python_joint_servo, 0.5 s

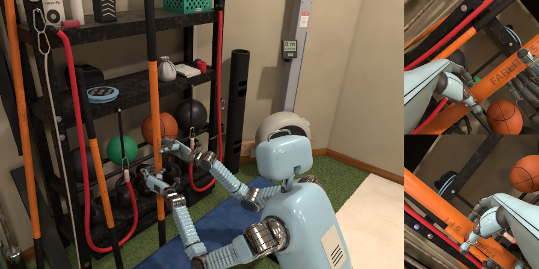R joints 82 12 -5 89 6 -43 100, 866 63 851, 35 94 1, 93 -35 4, 57, tips 16 53 128, 25 126 127, 6 127 127, -11 125 122, -27 128 106. L joints 64 20 -1 91 11 -29 96, 869 69 730, 46 -89 0, -89 -46 -5, 32, tips 17 -61 128, 25 -110 128, 6 -109 128, -11 -109 123, -28 -107 106. Torso joints 23. Camera -199 936 1660, 59 -65 -47, -73 -68 3
right.servo_j([1.435, 0.212, -0.090, 1.555, 0.098, -0.757, 1.747])
right.gripper.move(0.057)
right.move_thumb(0.016, 0.053, 0.128)
right.move_index(0.025, 0.126, 0.127)
right.move_middle(0.006, 0.127, 0.127)
right.move_ring(-0.011, 0.125, 0.122)
right.move_little(-0.027, 0.128, 0.106)
left.servo_j([1.116, 0.351, -0.017, 1.592, 0.187, -0.498, 1.678])
left.gripper.move(0.032)
left.move_thumb(0.017, -0.061, 0.128)
left.move_index(0.025, -0.110, 0.128)
left.move_middle(0.006, -0.109, 0.128)
left.move_ring(-0.011, -0.109, 0.123)
left.move_little(-0.028, -0.107, 0.106)
torso.move(0.023)

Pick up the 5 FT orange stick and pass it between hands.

right.servo_j([1.445, 0.202, -0.095, 1.538, 0.080, -0.751, 1.758])
right.gripper.move(0.021)
right.move_thumb(0.016, 0.065, 0.128)
right.move_index(0.025, 0.116, 0.127)
right.move_middle(0.007, 0.111, 0.127)
right.move_ring(-0.011, 0.111, 0.122)
right.move_little(-0.027, 0.110, 0.106)
left.servo_j([1.117, 0.351, -0.017, 1.594, 0.188, -0.499, 1.679])
left.gripper.move(0.018)
left.move_thumb(0.017, -0.078, 0.126)
left.move_index(0.023, -0.093, 0.123)
left.move_middle(0.006, -0.100, 0.124)
left.move_ring(-0.011, -0.105, 0.122)
left.move_little(-0.028, -0.108, 0.106)
